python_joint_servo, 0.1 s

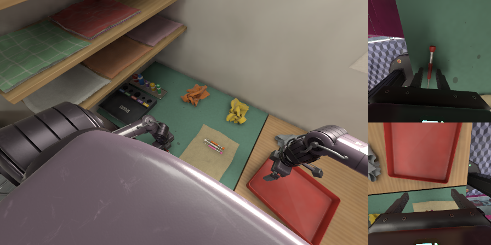R joints 84 37 -116 93 -61 -7 56, 460 -181 182, 0 0 -100, -100 0 0, 110. L joints -16 35 -11 89 -52 -52 -33, 301 305 19, 0 0 -100, 98 -19 0, 32. Torso joints 944. Base. Head 35 59. Camera 110 40 839, 42 29 -86, 57 -82 0
right.servo_j([1.459, 0.637, -2.021, 1.616, -1.057, -0.116, 0.972])
right.gripper.move(0.110)
left.servo_j([-0.274, 0.606, -0.197, 1.560, -0.905, -0.905, -0.581])
left.gripper.move(0.032)
torso.move(0.944)
base.move(0.000, 0.000, 0.000)
head.move(0.608, 1.037)

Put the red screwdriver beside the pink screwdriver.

right.servo_j([1.459, 0.638, -2.021, 1.619, -1.057, -0.118, 0.973])
left.servo_j([-0.271, 0.605, -0.213, 1.545, -0.875, -0.896, -0.597])
